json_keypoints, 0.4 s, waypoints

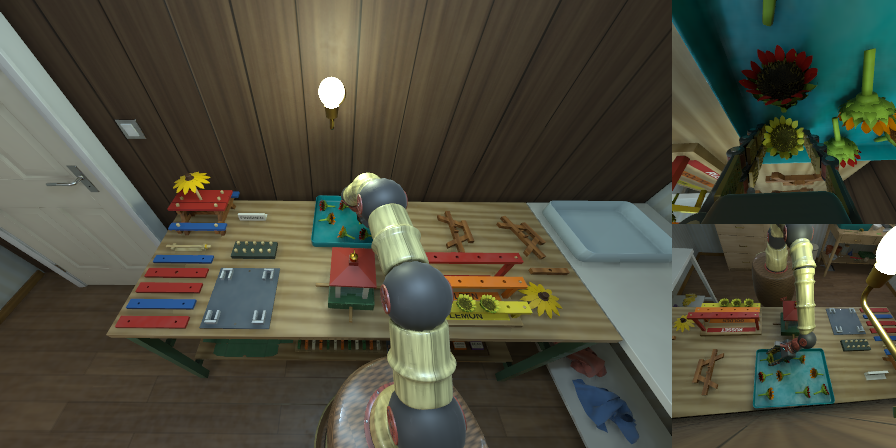R 665 -306 39, -21 -54 -82, 93 -37 0, 56. Base. Camera 55 161 927, 62 -24 -75, -35 -94 0
{"arm": {"points": [690.9, -241.9, 137.1, 629.9, -292.3, 39.2, 700.5, -320.5, 39.2]}, "base": [0.0, 0.0, 0.000]}

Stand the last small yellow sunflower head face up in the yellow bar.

{"arm": {"points": [693.9, -233.3, 157.7, 635.3, -283.8, 59.1, 702.1, -310.3, 59.3]}, "base": [-0.2, 0.3, 0.000]}
